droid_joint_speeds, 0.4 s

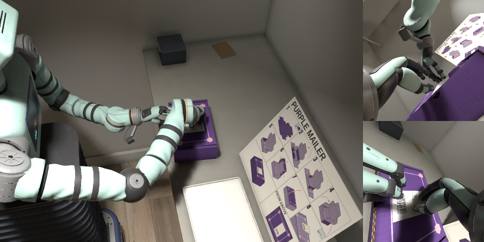R joints 69 19 -54 69 71 -65 37, 583 61 934, -1 8 -100, 76 64 5, 18, tips 11 22 105, 18 52 105, 4 54 106. L joints 12 17 -36 110 -53 -43 83, 509 80 952, 86 -8 -50, -49 10 -87, 22, tips 12 -20 106, 20 -54 106, 5 -54 105. Torso joints 283. Base. Camera 360 -796 1956, 13 65 -75, 98 -20 0

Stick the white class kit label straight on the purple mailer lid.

[-0.10, 0.12, -0.05, 0.49, -0.12, -0.20, 0.41, 0.82, 0.003, 0.012, -0.003, 0.000, 0.000, 0.000, 0.000, -0.007, -0.003, -0.05, 0.41, 0.22, 0.29, 0.44, 0.05, -0.10, 0.78, 0.000, -0.011, -0.002, 0.000, 0.000, 0.000, 0.000, 0.000, 0.000, 0.002, 0.000, 0.000, 0.000]
